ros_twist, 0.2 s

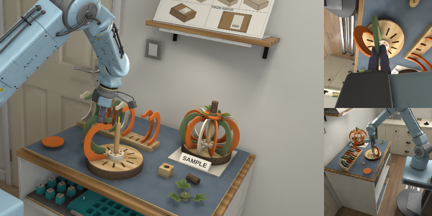R 538 -53 185, -9 14 -99, 86 50 0, 5. Base. Camera -264 -664 610, 85 41 -34, 47 -87 12

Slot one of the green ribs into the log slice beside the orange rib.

twist: {linear: {x: 0.000, y: -0.001, z: -0.045}, angular: {x: 0.00, y: 0.00, z: 0.00}}
gripper: {position: 0.000}
cmd_vel: {linear: {x: 0.000, y: 0.000}, angular: {z: 0.00}}
